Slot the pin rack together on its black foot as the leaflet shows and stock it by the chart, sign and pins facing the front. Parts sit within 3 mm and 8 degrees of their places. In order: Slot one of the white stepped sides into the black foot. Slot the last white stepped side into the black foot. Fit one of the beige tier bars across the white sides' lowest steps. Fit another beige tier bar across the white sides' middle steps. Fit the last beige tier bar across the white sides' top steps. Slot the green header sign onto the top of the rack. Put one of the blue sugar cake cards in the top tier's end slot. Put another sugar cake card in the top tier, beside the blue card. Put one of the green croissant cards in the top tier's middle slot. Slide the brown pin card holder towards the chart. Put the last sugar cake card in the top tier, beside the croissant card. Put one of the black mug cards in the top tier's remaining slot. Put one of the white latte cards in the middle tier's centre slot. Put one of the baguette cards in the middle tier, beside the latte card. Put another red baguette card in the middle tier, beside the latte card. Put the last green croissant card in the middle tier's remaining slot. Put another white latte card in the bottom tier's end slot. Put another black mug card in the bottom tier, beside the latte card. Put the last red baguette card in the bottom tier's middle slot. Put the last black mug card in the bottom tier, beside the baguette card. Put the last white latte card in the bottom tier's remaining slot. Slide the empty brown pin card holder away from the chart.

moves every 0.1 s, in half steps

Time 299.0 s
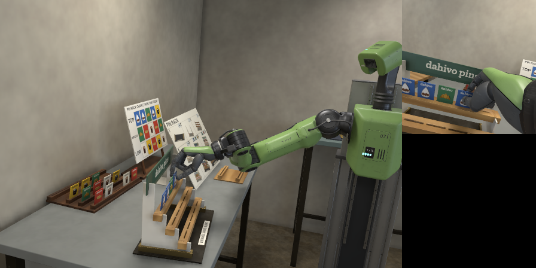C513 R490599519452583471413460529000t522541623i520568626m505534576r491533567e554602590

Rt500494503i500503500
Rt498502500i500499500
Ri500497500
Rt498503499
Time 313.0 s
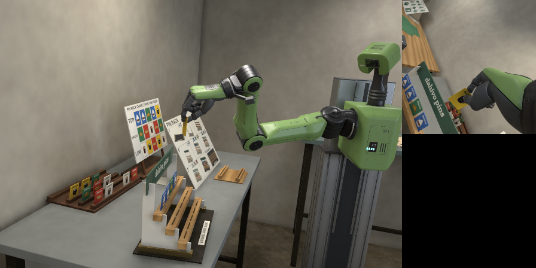C513 R494554520454587519414461467000t521549621i521560625m505535576r491533567e552573567

R503582515503526492500
R505594517505528494500
R506600518505530494500
R507600521504530495500
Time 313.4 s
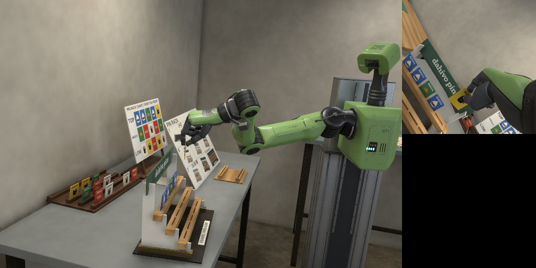C513 R496574524463588530407466485000t521549621i521560625m505535576r491533567e552579573

R506598522502528497500
R500592523503524500500
R480564522503518500500
R460530522503510500500
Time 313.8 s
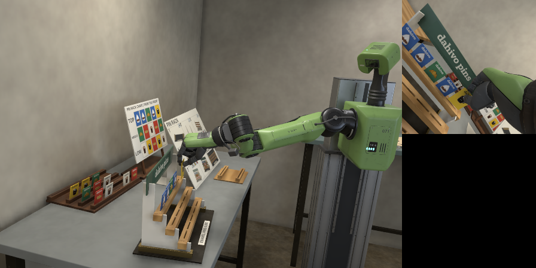C513 R493591529469587538406466500000t521549621i521560625m505535576r491533567e552584577

R469508514501504498500
hold
hold
R501498498
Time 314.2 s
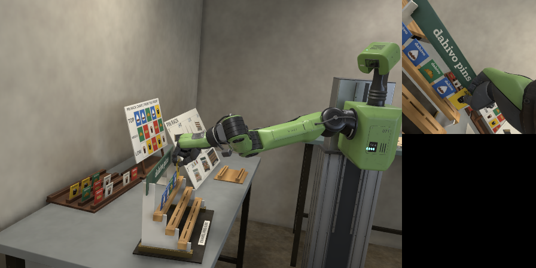C513 R490591530470587538406467501000t521549621i521560625m505535576r491533567e552583577

R500500500
R500508500
R503514500502500501500
R503514500
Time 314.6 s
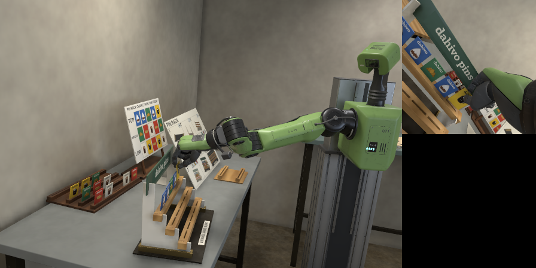C513 R491593530469587539406466500000t521549621i521560625m505535576r491533567e552584577

R501508498
R500506500
R500504500
R501502498
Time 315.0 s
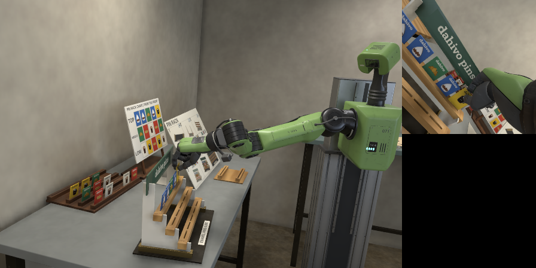C513 R490595530469587539406466500000t521549621i521560625m505535576r491533567e552585578

R500500497
R500502497
R501506498
R503508500
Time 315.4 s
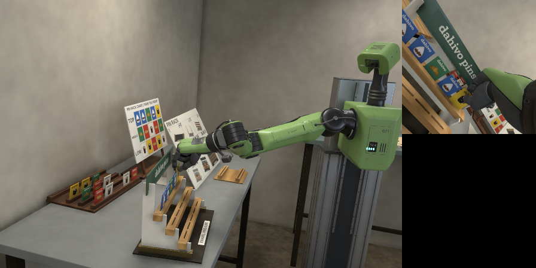C513 R491596530469587539406466500000t521549621i521560625m505535576r491533567e552585578

R503508500
R502506501
R502504501
R502502501501500498500
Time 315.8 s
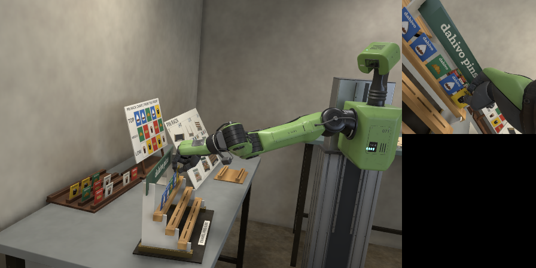C513 R491597530469587539406466500000t521549621i521560625m505535576r491533567e552586578

hold
R500500500500500500500
hold
Rt501495502i500507500
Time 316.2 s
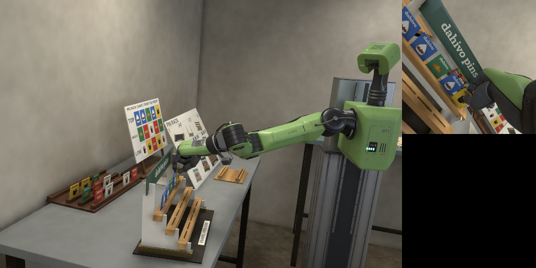C513 R491597530470587539406467500000t521548621i521561625m505535576r491533567e552586578

Rt502491504
Rt503488504i499508499
Rt501495502i500505500
Rt498500500i500501501
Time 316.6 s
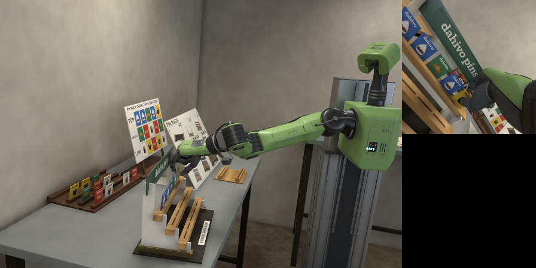C513 R491597530469587539406467500000t523538625i521570625m505535576r491533567e552586578

Ri501499501
Rt498502500i500498500
hold
Ri500499500
Rt499500500
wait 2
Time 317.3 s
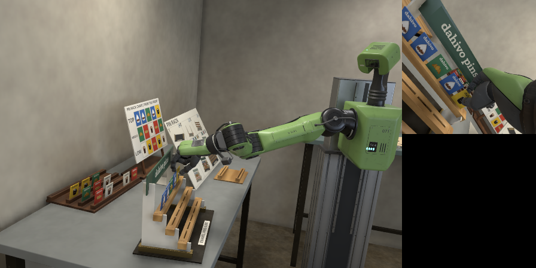C513 R491597530469587539406467500000t520541624i521567625m505535576r491533567e552586578

R502488501
R502476501
R502468501497500500500
R501468496496498499500
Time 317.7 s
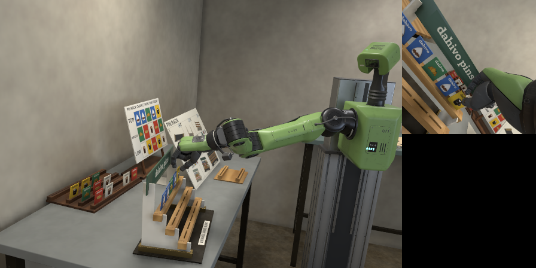C513 R491593530469587539406467501000t520541624i521567625m505535576r491533567e552584577

R501476470491488498500
R503484441487478495500
R507484427484474495500
R509478423482474496500
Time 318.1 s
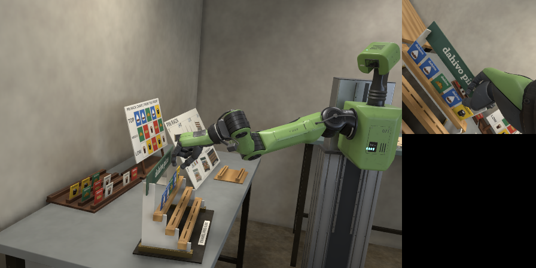C513 R491589519468591527405469491000t520541624i521567625m505535576r491533567e554585571

R509474423483474499500
R512468423483472499500
R515462423483474502500
R516456424482474504500
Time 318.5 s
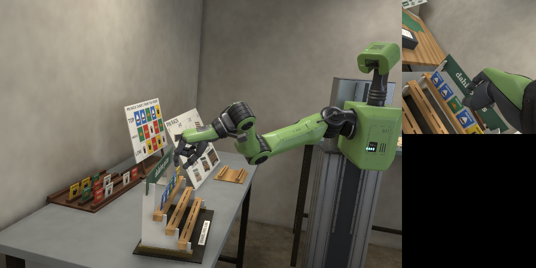C513 R494582502465593508408468476000t520541624i521567625m505535576r491533567e557585561

R517452427482476504500
R519448431482478506500
R517452442485480506500
R515460455488484506500
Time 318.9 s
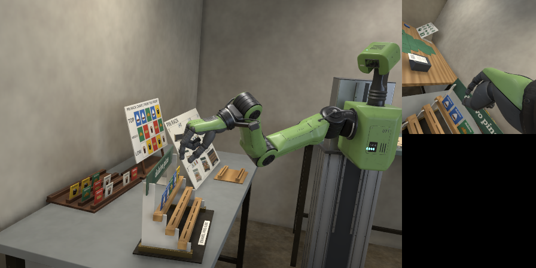C513 R497571487462592491415461465000t520541624i521567625m505535576r491533567e560583553

R510476475
hold
hold
hold
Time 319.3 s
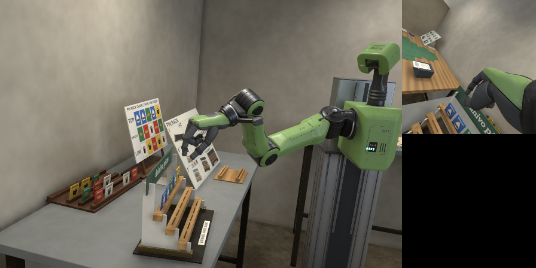C513 R499568483461591486417459463000t520541624i521567625m505535576r491533567e561582551

B502500497
B508500489
B517500478
R497502498 B527499467
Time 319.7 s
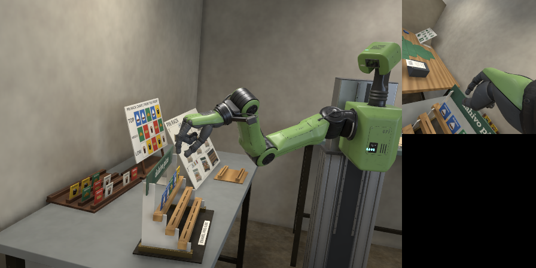C513 R493568487460591488415459467000t520541624i521567625m505535576r491533567e559582551

B535499457
R498502499 B542498448
B549497439
R499500502 B554497432
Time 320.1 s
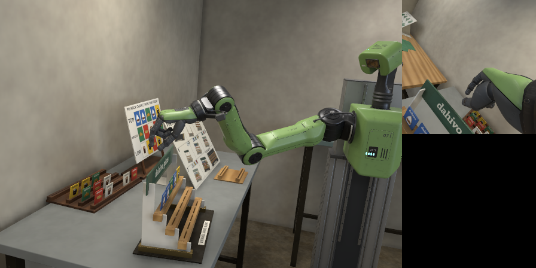C513 R472568501459591495411459482000t520541624i521567625m505535576r491533567e549582553

B558496428
R498502499 B560496424
B561496423
B561496424
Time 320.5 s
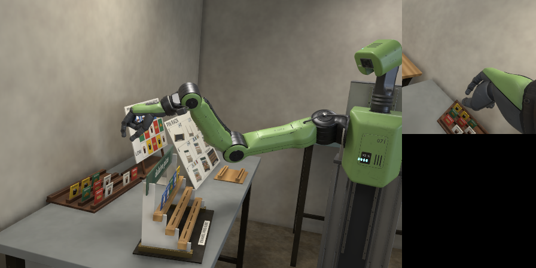C513 R448568524459591505409459503000t520541624i521567625m505535576r491533567e535582557

B560496424
B556496429
B551496435
B546497443
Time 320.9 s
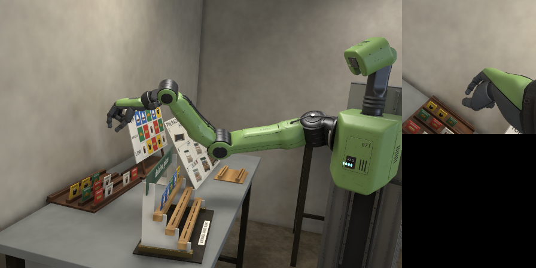C513 R432569551461591513412459523000t520541624i521567625m505535576r491533567e524582565

B540498452
R502498498 B532498462
B523499471
B514499484
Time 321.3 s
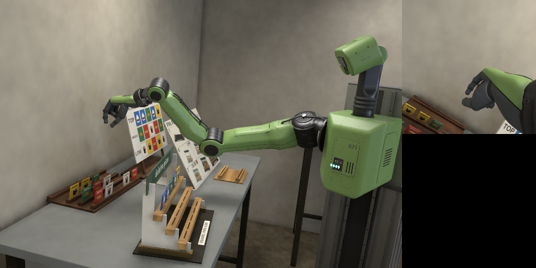C513 R425569565463591517414459532000t520541624i521567625m505535576r491533567e518582570

R504498498 B505499494
hold
hold
hold
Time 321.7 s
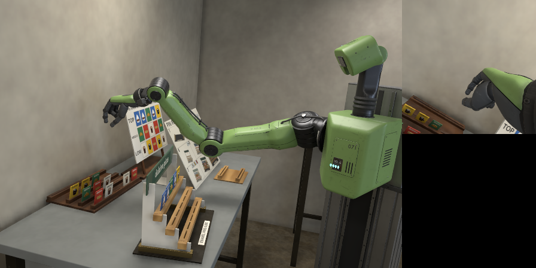C513 R425568565463591517415459532000t520541624i521567625m505535576r491533567e517582569

hold
hold
hold
hold
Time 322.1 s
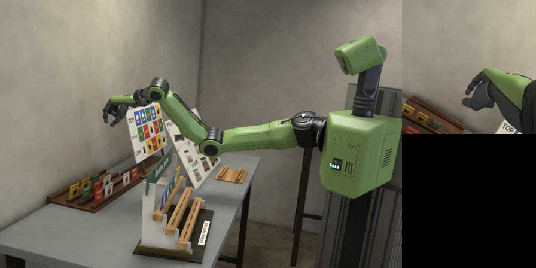C513 R425568565463591517415459532000t520541624i521567625m505535576r491533567e517582570

hold
hold
R492522501 B500500500
R482546504502502498500
R475568507
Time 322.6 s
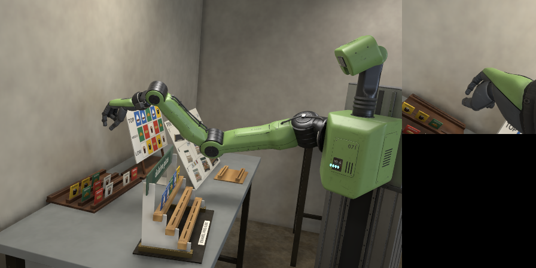C513 R423573566463591518415459532000t520541624i521567625m505535576r491533567e518584570

R473576509
R473580509500500498500
R473580509
R475582509
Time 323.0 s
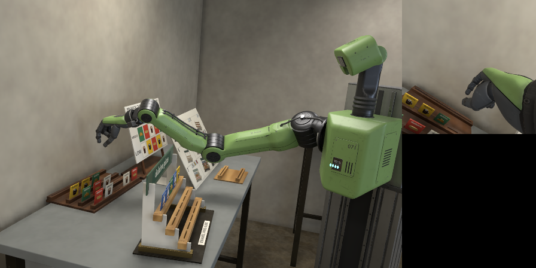C513 R417591568465592518414461533000t520541624i521567625m505535576r491533567e519589571

R477580511500498502500
R477580511498496504500
R479580510496496504500
R485570510496498504500
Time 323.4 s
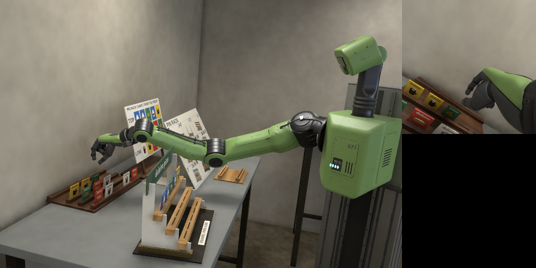C513 R412608570463591516414459531000t520541624i521567625m505535576r491533567e521594571

R489556509498498504500
R494532505498498502500
hold
hold
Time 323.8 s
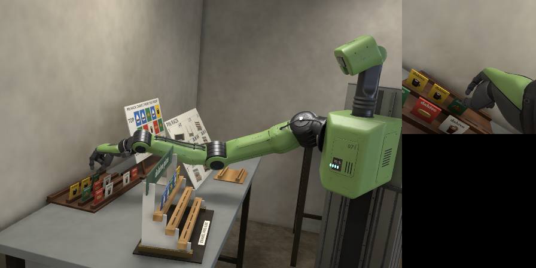C513 R411616571461591515414458531000t520541624i521567625m505535576r491533567e522595572

hold
R500514500500498500500
R498530502
R500534502500498500500
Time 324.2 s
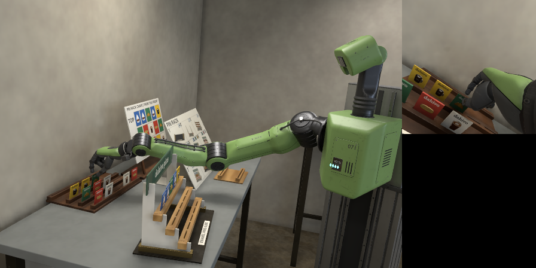C513 R410620572461591514414458530000t520541624i521567625m505535576r491533567e523596572

R500526500
R502514500
R502504500500500500500
hold
hold
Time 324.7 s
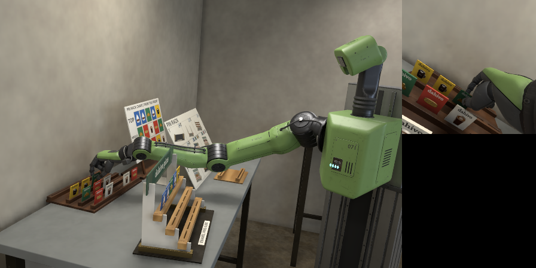C513 R411623572461591514414458530000t520541624i521567625m505535576r491533567e523598572

Rt501508497i500492500
hold
hold
hold
Rt501504497i500496499
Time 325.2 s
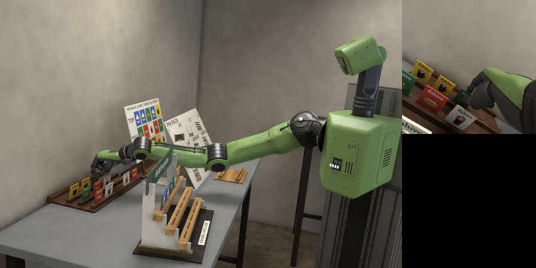C513 R411623572461591514414458530000t521547622i521561626m505535576r491533567e523598572

Rt501506496i500495499
Rt501507496i500494499
Ri499493498
Rt501507498
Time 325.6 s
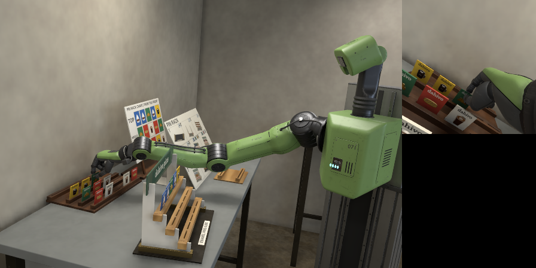C513 R411623572461591514414458530000t521548620i521560626m505535576r491533567e523598572

Rt500507498i499492497
hold
hold
R500490498
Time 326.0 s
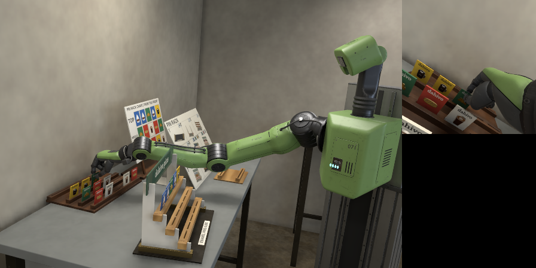C513 R411623572461591514414458530000t521549621i521560626m505535576r491533567e523598572

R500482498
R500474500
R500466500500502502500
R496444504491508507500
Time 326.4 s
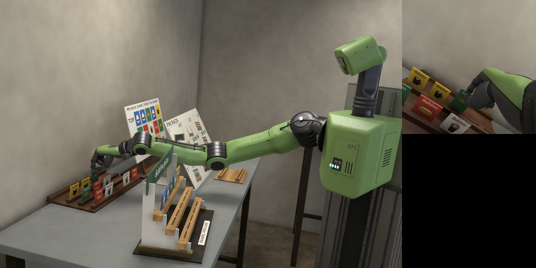C513 R410616572460591514415457531000t521549621i521560626m505535576r491533567e523596572

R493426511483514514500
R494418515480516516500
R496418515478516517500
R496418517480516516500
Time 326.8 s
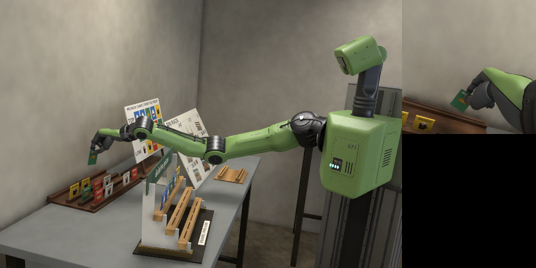C513 R409599574450587505425454548000t521549621i521560626m505535576r491533567e521591574

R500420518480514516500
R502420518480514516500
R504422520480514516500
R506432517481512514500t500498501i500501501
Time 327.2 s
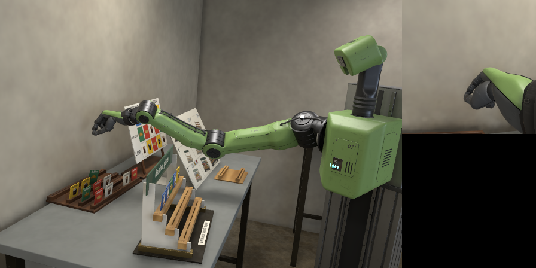C513 R409581578440580498436454562000t521550621i521559625m505535576r491533567e520586576

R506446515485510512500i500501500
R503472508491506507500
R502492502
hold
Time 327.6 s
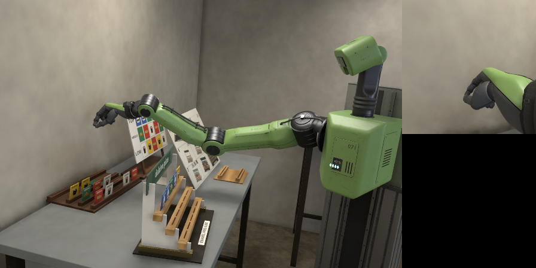C513 R409576580437578496441456567000t521548621i521561626m505535576r491533567e520584578

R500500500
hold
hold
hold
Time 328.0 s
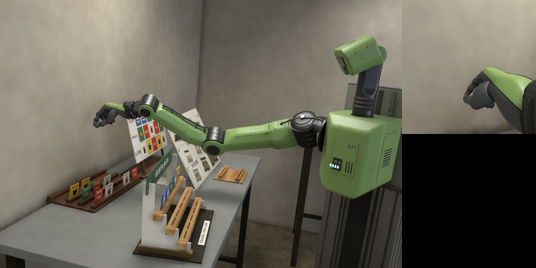C513 R409576580437578496441455567000t521548621i521561626m505535576r491533567e520583578

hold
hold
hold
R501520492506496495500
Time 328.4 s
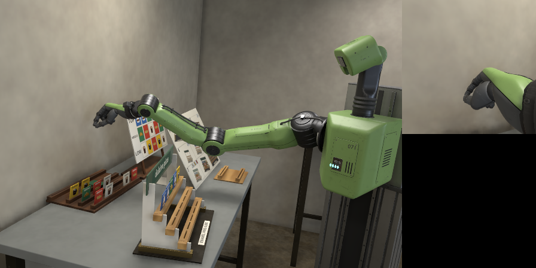C513 R409576580437578496440455567000t521548621i521561626m505535576r491533567e520584578

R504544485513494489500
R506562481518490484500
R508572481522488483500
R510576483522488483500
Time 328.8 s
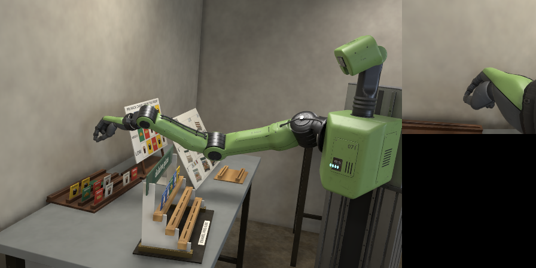C513 R411591576447585504431454555000t521548621i521561626m505535576r491533567e521588577

R512576485522488481500
R514576484522488479500
R516576484522488481500
R517566488518488484500
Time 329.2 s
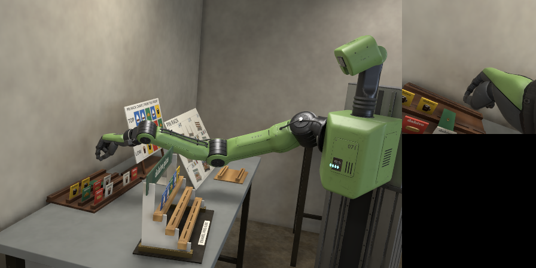C513 R415608573458590514420456541000t521548621i521561626m505535576r491533567e524594577

R515552492515492486500
R508530495
R502510498502498498500
hold
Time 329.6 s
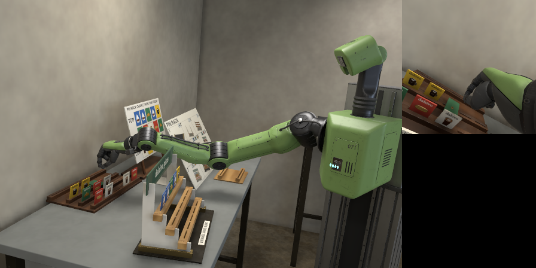C513 R416613573462591517417458536000t521548621i521561626m505535576r491533567e525597577

hold
Rt499492503i500507500
hold
hold
hold
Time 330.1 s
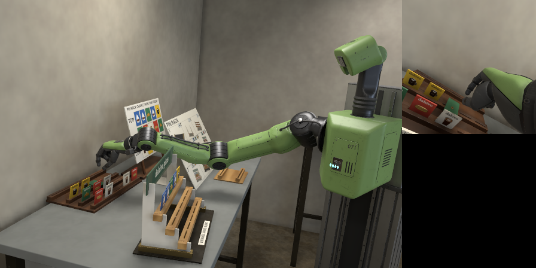C513 R416613573462591517417458536000t520541624i521568626m505535576r491533567e525597577

hold
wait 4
B496500503
B485500512
B473500520
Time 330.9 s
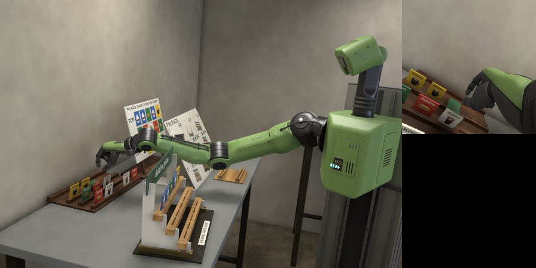C513 R417614571462591517416458535000t520541624i521568626m505535576r491533567e526597577

B469499522
B478500516
hold
hold
